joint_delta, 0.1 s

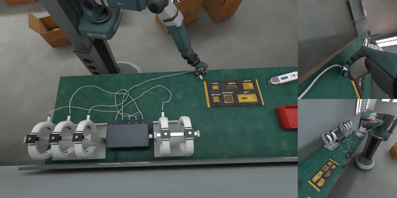R joints 9 74 78 -16 -39, 722 -119 11, 16 -41 -90, 93 36 0, 3, tips 15 34 124, 16 58 125, 7 45 62. Torso joints 716. Base. Camera 472 -680 989, -8 32 -94, 99 16 -3

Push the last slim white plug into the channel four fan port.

R500502500498500497t500502499i500498499m500500500 B500500500
